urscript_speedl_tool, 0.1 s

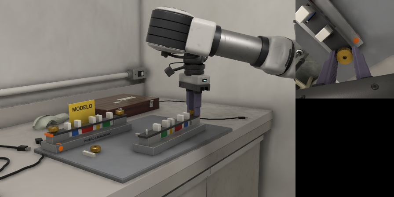R 145 240 1099, -1 100 1, -45 -1 89, 27. Camera 317, 0 18 98, 100 2 0

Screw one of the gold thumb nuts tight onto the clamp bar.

speedl(in_tool([0.000, 0.001, 0.000, 0.02, 0.01, 2.11]), a=5)
rq_move(255)
